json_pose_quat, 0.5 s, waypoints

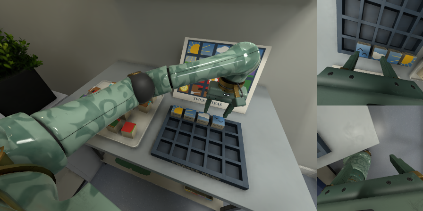R 350 -292 79, 0 0 -100, 0 -100 0, 110. L 580 8 94, 0 0 -100, -18 98 0, 62. Base. Head 30 45. Camera 193 40 449, 61 36 -71, 50 -87 0
{"right": {"position": [0.350, -0.292, 0.079], "rotation": [0.001, -1.000, 0.000, 0.001], "gripper": 0.110}, "left": {"position": [0.580, 0.008, 0.094], "rotation": [0.001, -0.088, 0.996, 0.002], "gripper": 0.062}, "base": [0.000, 0.000, 0.000], "head": [0.525, 0.785]}

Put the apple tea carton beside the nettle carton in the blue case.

{"right": {"position": [0.350, -0.291, 0.079], "rotation": [0.000, -1.000, 0.000, 0.000]}, "left": {"position": [0.506, 0.195, 0.098], "rotation": [-0.002, -0.088, 0.996, 0.002]}}
